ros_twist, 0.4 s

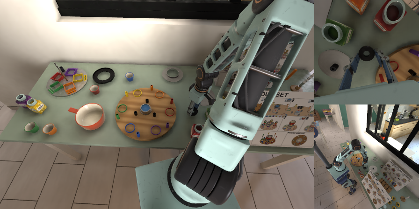R 370 -181 59, 0 0 -100, -53 85 0, 56. Base. Camera -11 118 750, 55 -13 -83, -23 -97 0

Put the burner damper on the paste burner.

twist: {linear: {x: 0.064, y: 0.210, z: 0.071}, angular: {x: 0.00, y: 0.00, z: 0.16}}
gripper: {position: 0.047}
cmd_vel: {linear: {x: 0.000, y: 0.000}, angular: {z: 0.000}}
